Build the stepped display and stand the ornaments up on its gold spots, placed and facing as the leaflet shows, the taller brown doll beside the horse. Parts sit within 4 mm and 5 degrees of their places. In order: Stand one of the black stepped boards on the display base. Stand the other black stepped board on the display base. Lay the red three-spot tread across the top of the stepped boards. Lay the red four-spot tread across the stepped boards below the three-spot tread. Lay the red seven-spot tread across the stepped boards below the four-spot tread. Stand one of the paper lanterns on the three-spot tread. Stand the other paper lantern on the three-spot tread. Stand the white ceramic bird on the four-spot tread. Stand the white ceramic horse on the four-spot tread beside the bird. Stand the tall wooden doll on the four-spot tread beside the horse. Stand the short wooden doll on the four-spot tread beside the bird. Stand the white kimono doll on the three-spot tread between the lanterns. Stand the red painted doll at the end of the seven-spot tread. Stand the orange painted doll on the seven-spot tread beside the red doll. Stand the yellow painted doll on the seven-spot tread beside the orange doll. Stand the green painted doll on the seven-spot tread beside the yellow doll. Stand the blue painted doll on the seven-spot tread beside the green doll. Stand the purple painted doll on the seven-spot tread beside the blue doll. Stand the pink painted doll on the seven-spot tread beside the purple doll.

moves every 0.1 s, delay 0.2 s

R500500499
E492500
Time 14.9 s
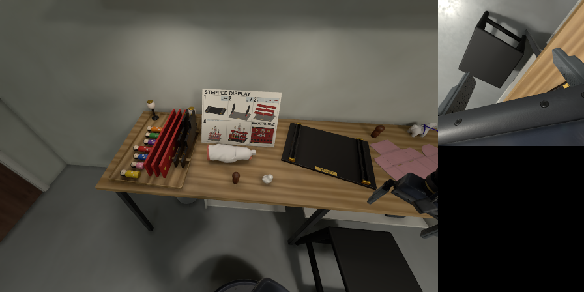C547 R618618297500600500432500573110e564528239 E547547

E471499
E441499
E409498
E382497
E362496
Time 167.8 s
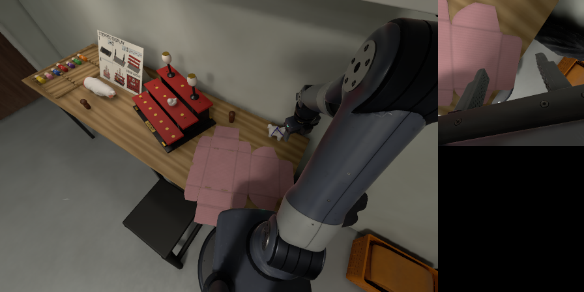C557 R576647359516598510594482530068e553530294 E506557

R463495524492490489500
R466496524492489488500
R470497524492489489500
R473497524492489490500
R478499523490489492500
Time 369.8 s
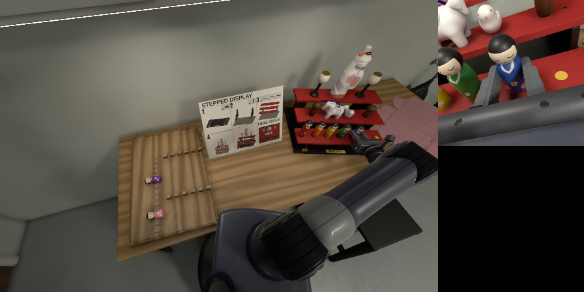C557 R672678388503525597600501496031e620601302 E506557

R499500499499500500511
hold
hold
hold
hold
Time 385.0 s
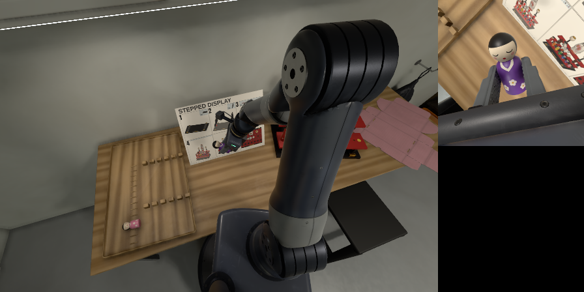C557 R507655349460592505519503598031e535532299 E506557

R551492511506511505500
R551492511506512505500
R551492512506512506500
R552492514507513506500
R551492515508513506500
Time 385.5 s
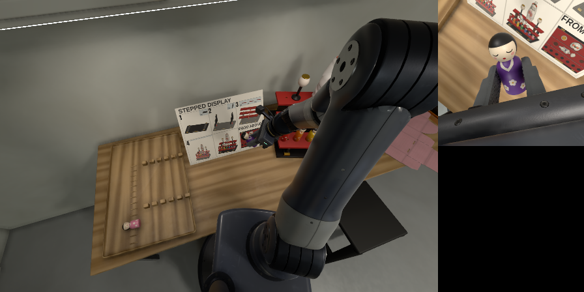C557 R535651356453585523540497592031e550531297 E506557

R550492515508513506500
R552492516509513506500
R551492516509513506500
R552493517509514507500
R552493518510514507500
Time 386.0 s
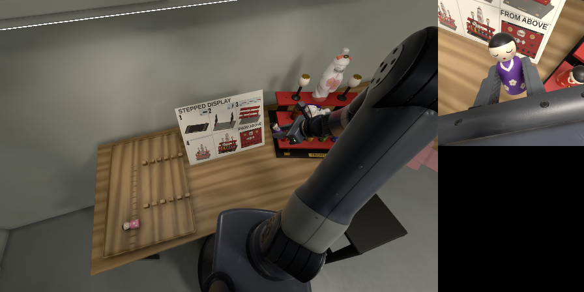C557 R563647365452574547561490578031e565533296 E506557

R552494518510513506500
R552494517510513506500
R553495517511514507500
R553497516511514507500
R553498515511514507500
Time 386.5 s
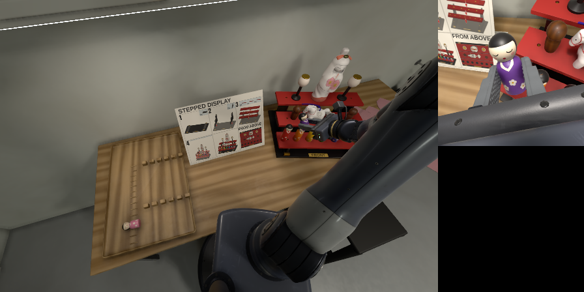C557 R595643375460555573582487555031e584542298 E506557

R553499513511513507500
R554501511511513506500
R554503510512513506500
R553505508512513506500
R554508506512513506500
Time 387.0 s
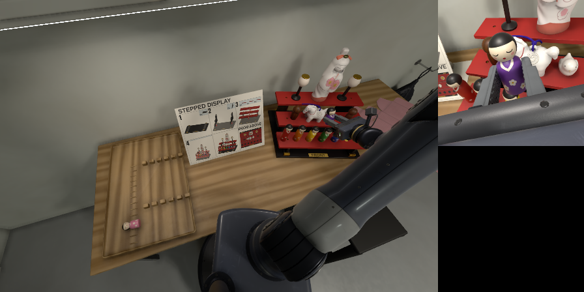C557 R622643382472536589594489534031e596553299 E506557

R553512503512512506500
R550517501512511506500
R546524499512511506500
R542530498511510505500
R531536497509508504500
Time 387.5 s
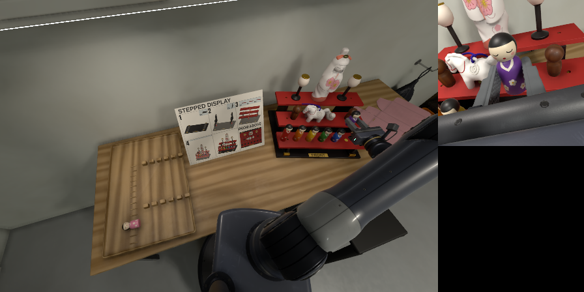C557 R651650385490512599599496510031e612573300 E506557

R521539497506506503500
R511537498503504501500
R503532499
R499523500
R499515500
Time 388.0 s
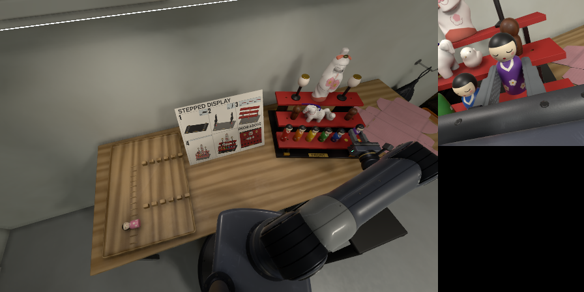C557 R664672384501500600600501499031e621602301 E506557

R499507500
hold
R499499499
hold
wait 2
R498499500501500500500
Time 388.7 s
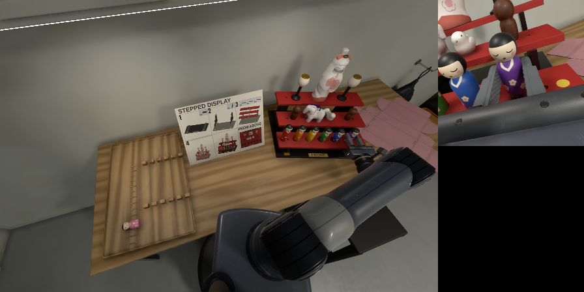C557 R664676384501500600600501499031e622606301 E506557

R497499500
hold
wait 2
R499502499499500500500
R499505498
R500506498
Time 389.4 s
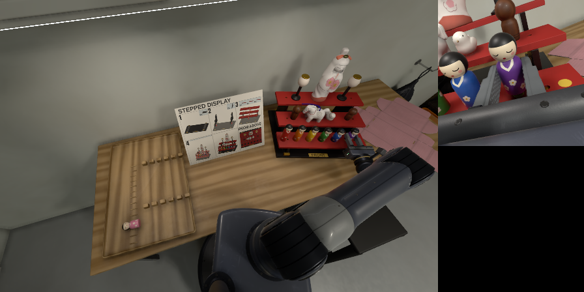C557 R663676384501499600600501499031e622607301 E506557

R500505499
hold
hold
R499500500500500500511
hold
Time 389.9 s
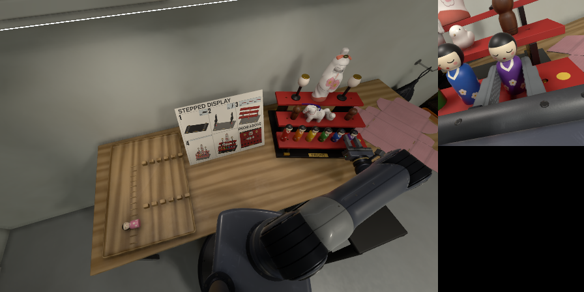C557 R664679383501500600600501499031e622609301 E506557

hold
hold
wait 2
R499498499
hold
hold
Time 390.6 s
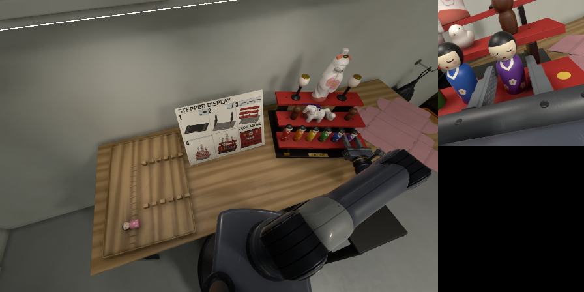C557 R664679384501500600600501499042e622609301 E506557

hold
R499499492
R499499483
R499499473
R498499465499499500500
R492499458497498499500
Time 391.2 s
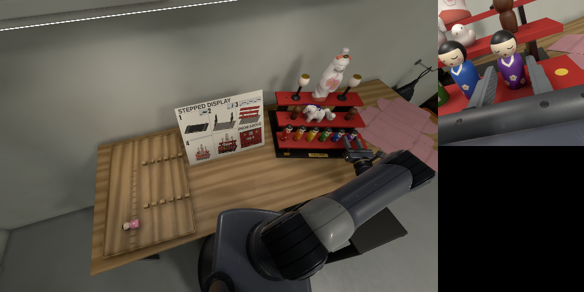C557 R663679380501500600600501499042e623608299 E506557

R483498454495496497500
R471498458491493495500
R461497464488490494500
R453495469487488494500
R450494474488487494500
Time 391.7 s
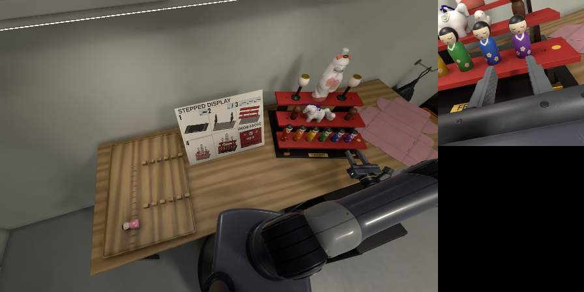C557 R657679358496508600600497504042e626597287 E506557

R447493477488486495500
R447493479489485495500
R446492480489485495500
R446492482490485495500
R445491484490485496500
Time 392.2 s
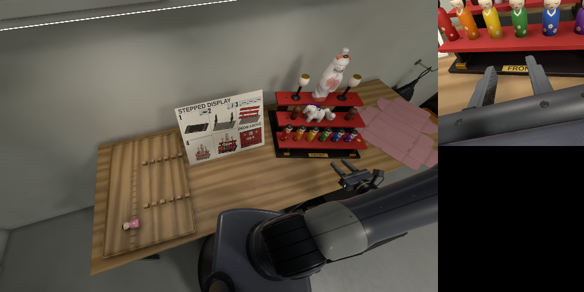C557 R630676344476531592595490529042e622576282 E506557

R444491485490485496500
R445492486490486496500
R444492487490485496500
R445493488490485496500
R445493489489486495500
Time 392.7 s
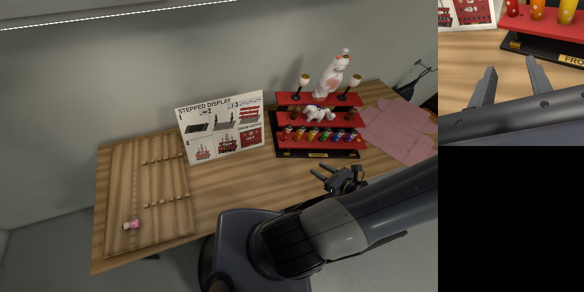C557 R598671334456552573582491556042e608556285 E506557

R445494490489487495500
R445495491488487495500
R447495491488487495500
R448495491488487494500
R448495491488488493500
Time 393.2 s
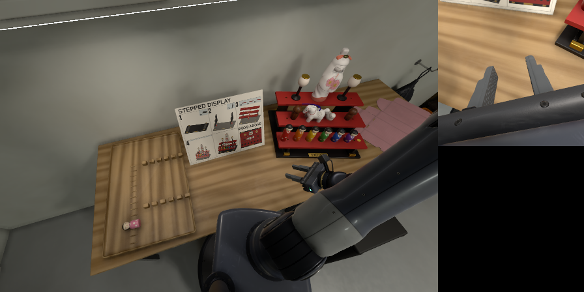C557 R571668329446568550566497575042e592545291 E506557

R448494490488489493500
R448493490489489493500
R449493490491489493500
R450491488492490493500
R450490487493490493500
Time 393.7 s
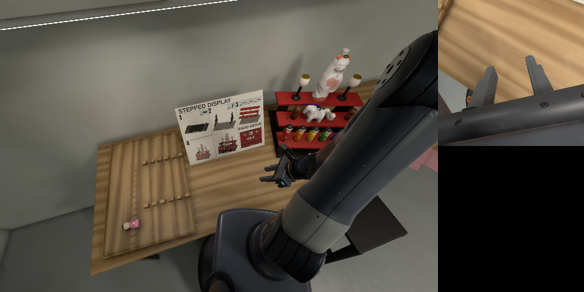C557 R540664323449584519546508588042e559532296 E506557

R451489486494490494500
R450488485494489495500
R451488485495489495500
R452488485496489495500
R451488485496489496500
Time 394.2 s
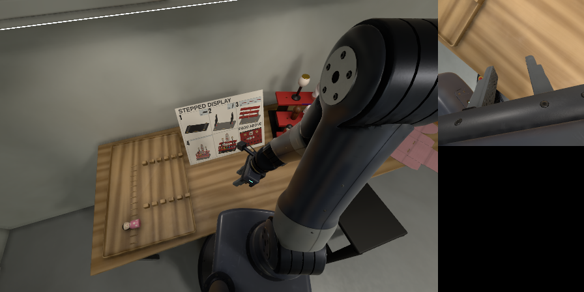C557 R515660316458591501532514594042e541527288 E506557

R451488486496490496500
R452489486497490496500
R451490486497489495500
R451491487498490494500
R451492488498490494500
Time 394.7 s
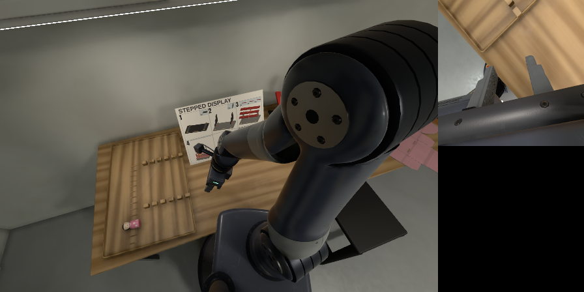C557 R485653307470594486512518598042e527525279 E506557

R451495488499490494500
R450497488499491493500
R450499488500491492500
R452502489501492492500
R452505488503492492500
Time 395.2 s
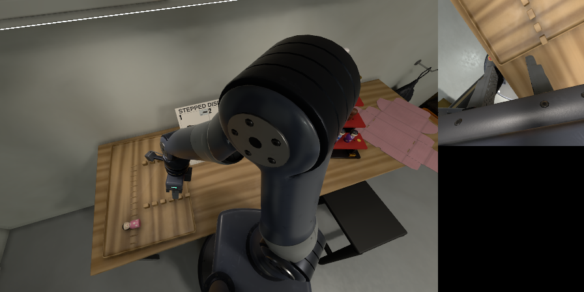C557 R460650300484597481498519598042e514529280 E506557

R453507487504492492500
R454510485504493492500
R455514485505494492500
R457518484506494492500
R459521483507494492500
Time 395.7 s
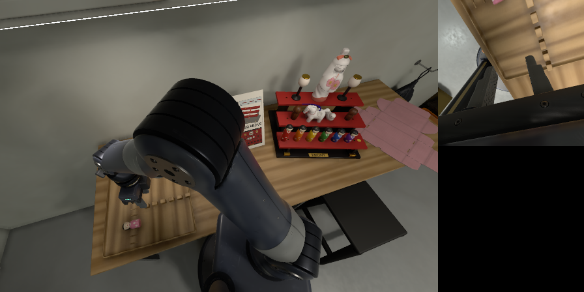C557 R431654292505599486485515598042e487543278 E506557

R463526482507495493500
R467531482507496493500
R474537484507496494500
R482540487507497495500
R494537493
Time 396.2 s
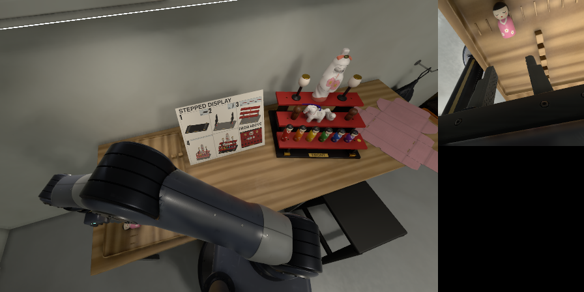C557 R410669283521598501477505597042e465566271 E506557

R503532499501499500500
R506523502
R505516501500500500500
R503507501
hold
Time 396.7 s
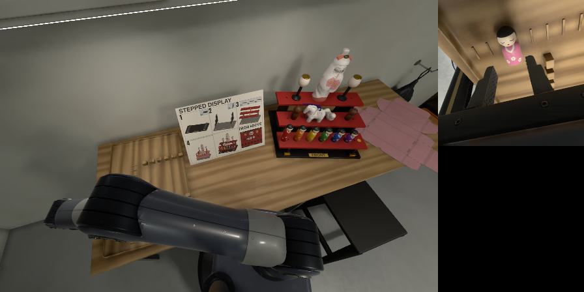C557 R409686280525597506474501597042e460576269 E506557

R501499500
hold
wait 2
R502499501
hold
hold
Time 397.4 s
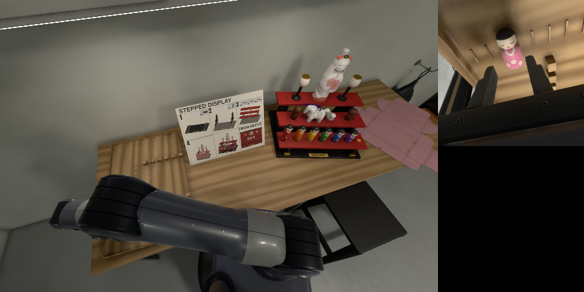C557 R409688280525597506475501597042e460577270 E506557

hold
R503505500
R505512501
R506517501
R506519502501500501500
R505519502
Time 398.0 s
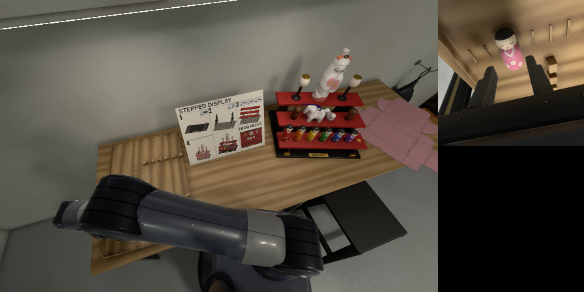C557 R410691281525597506475501597042e459579270 E506557

R505517501500500500500
R504513501
R504509501
R502504500
hold
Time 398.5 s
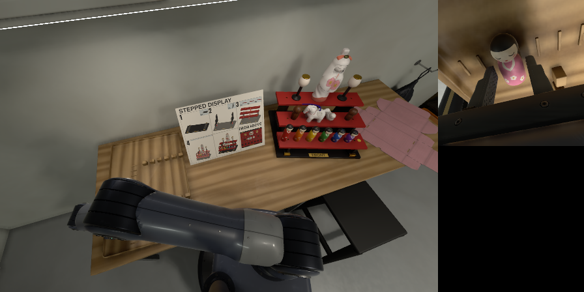C557 R413700281525597506475500597042e457583271 E506557

R501499500
R501499500500500500460
R501499500500500500460
R501499500500500500461
hold
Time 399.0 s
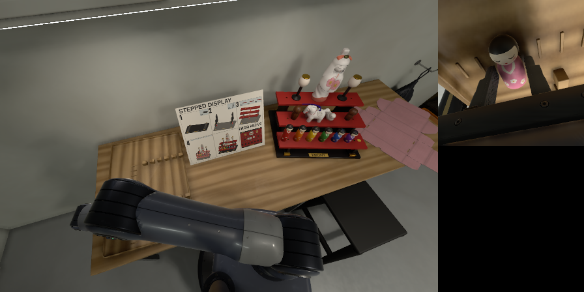C557 R413701281525597507475500597034e457583271 E506557

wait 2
R501492500
R502483500
R503476501
R507473503500501500500
R513469507499502501500
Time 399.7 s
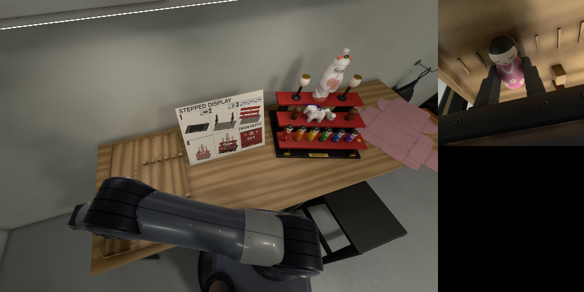C557 R413696281525597507475500597031e459578270 E506557

R521467510498502502500
R529466514498502503500
R536467516498503503500
R541470517497504503500
R544474517497505503500
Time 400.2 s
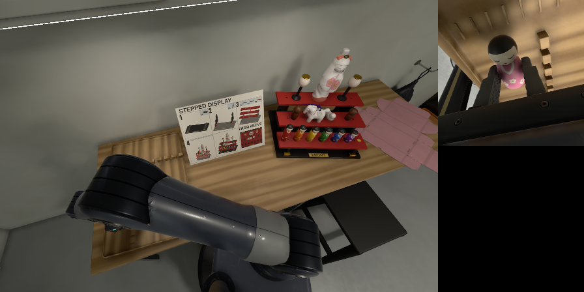C557 R422681286522598504477501597031e468563273 E506557

R546477516498504503500
R546480515499504503500
R547482515499505503500
R549484515499505503500
R550486514499505503500
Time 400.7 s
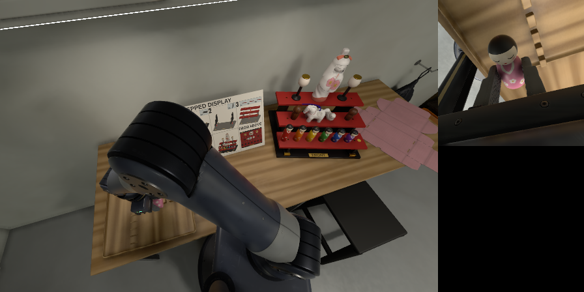C557 R445667295515599498485504599031e487543279 E506557

R550488514499505503500
R550490515500505503500
R550492516500505503500
R551493517500505503500
R550494517500505503500
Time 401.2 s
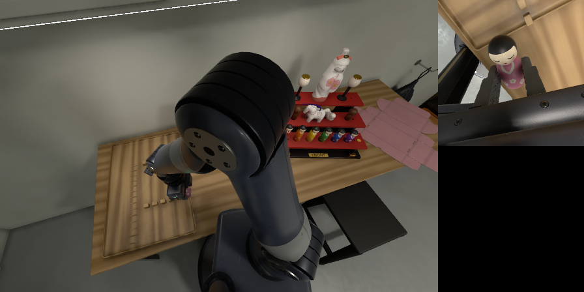C557 R472660303508600495495505600031e507532281 E506557

R549494518501506502500
R549495520501506502500
R549496521501506503500
R549496521501507503500
R549497521501508503500
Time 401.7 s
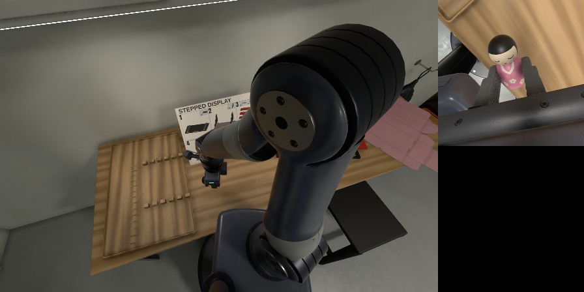C557 R499657313501600495505505600031e525526282 E506557

R549497521501508503500
R550496521502508504500
R550496520502509504500
R550496518503510505500
R551495517504511506500
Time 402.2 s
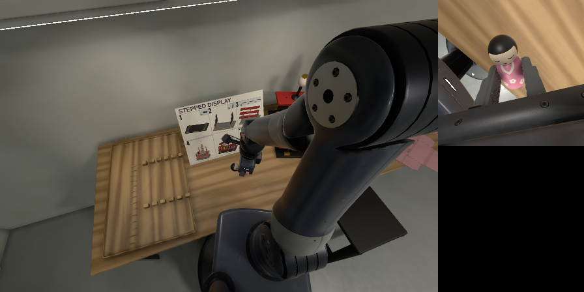C557 R528655326492600498521504598031e540525283 E506557

R550494517505512506500
R551493518506513507500
R550493518508513507500
R551493518509513507500
R550492519510513506500
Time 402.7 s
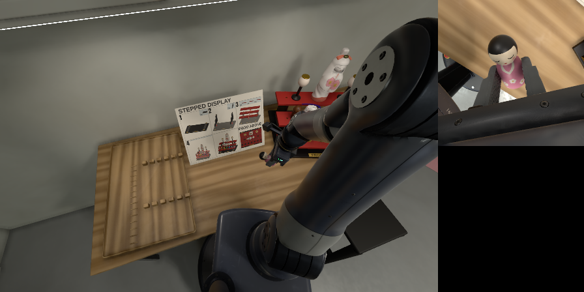C557 R552653334481598508540500592031e550526284 E506557

R551492520511514505500
R552492521511514505500
R552493521511514505500
R551494521511514504500
R551494520511513504500
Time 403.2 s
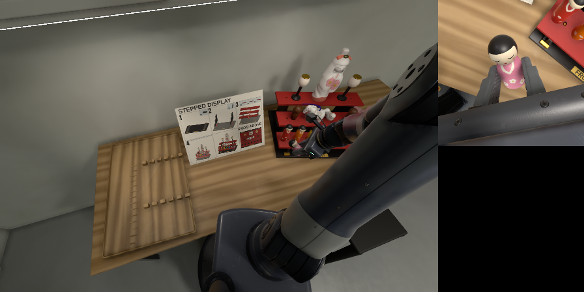C557 R583648346475590534564489576031e566529286 E506557

R550494520510513504500
R551495521511513504500
R551497520511512505500
R551498520511512505500
R551499520511513505500
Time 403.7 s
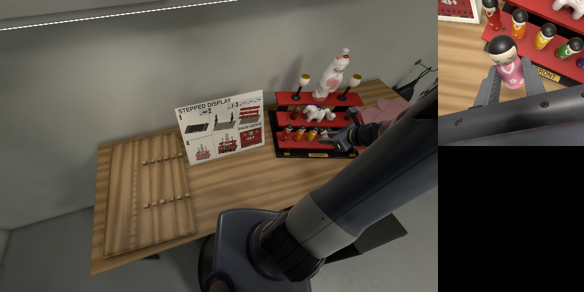C557 R608646356478581555580483557031e578535288 E506557

R551500520511512505500
R551502520511512505500
R551504519512512506500
R551507518513511506500
R550509517513511506500
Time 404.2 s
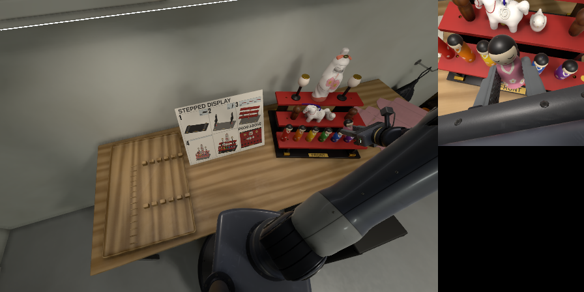C557 R640646369486564576593483531031e599551292 E506557

R550513517513511507500
R548516516513511507500
R544522514514510507500
R540528513514509507500
R532533510511507507500
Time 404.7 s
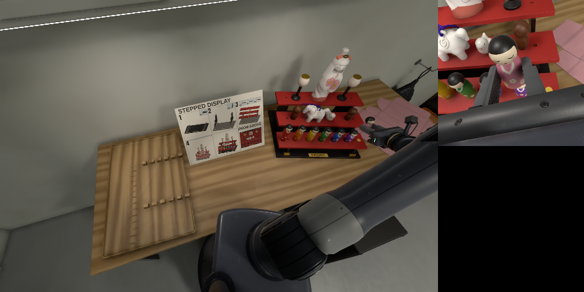C557 R667653378496542591599491509031e616575295 E506557

R522537507509505505500
R511536504506503503500
R503533501
R499523500
R498516500
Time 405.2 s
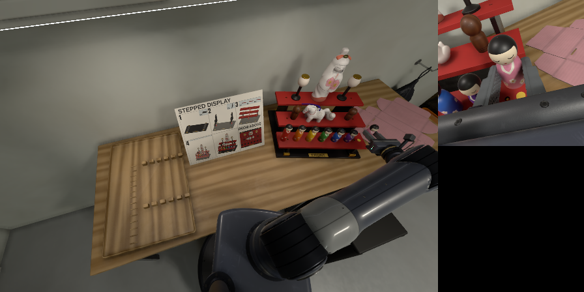C557 R680670382501526596600500499031e623599297 E506557

R498508500
hold
hold
hold
hold
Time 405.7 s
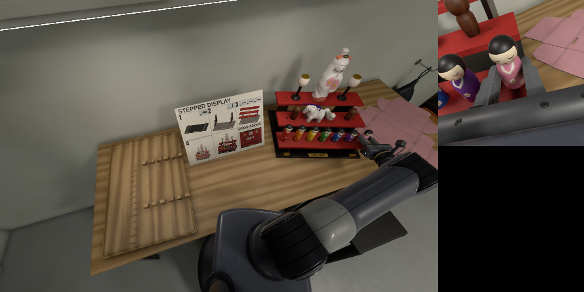C557 R680678382501526597600500499031e624606297 E506557

hold
R498498499
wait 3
R498502501
R497505502501501500500
R498507501
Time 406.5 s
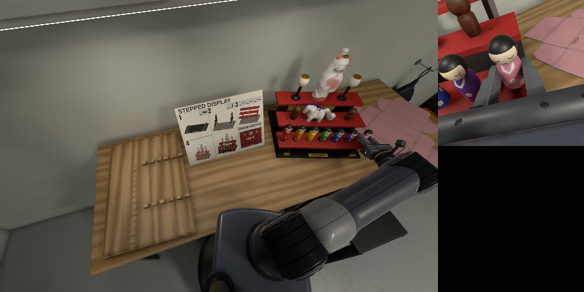C557 R680678382501526596600501499031e624605297 E506557

R499507500
hold
hold
R499500499499500500511
hold
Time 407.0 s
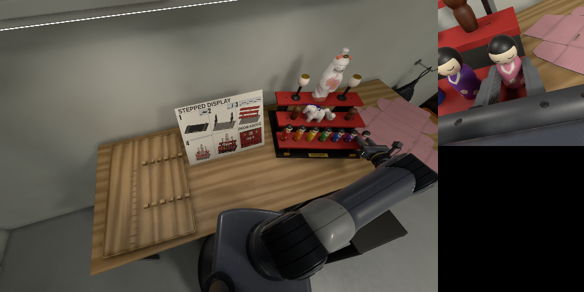C557 R680681383502525597600501498031e623608298 E506557

hold
hold
R499498500
hold
hold
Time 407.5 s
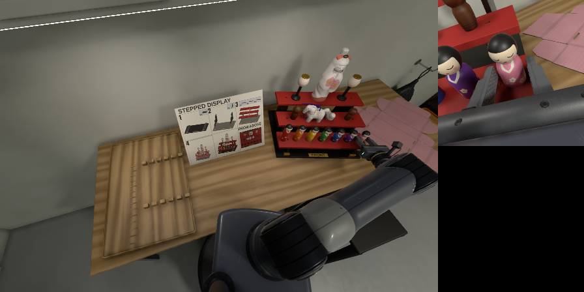C557 R680681383502526596600501498042e623608298 E506557

hold
R499497493
R498495485
R499493478
R498492474
R492489472
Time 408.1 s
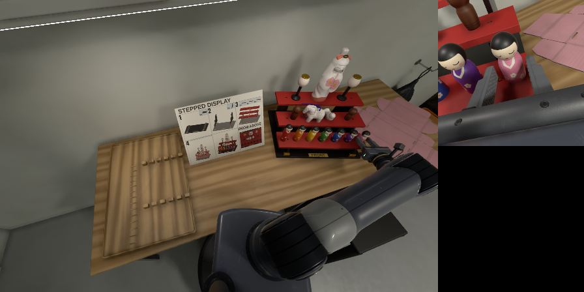C557 R679680377502526596600501498042e624604295 E506557

R486488471
R477485472
R471483472
R468482473
R469483475
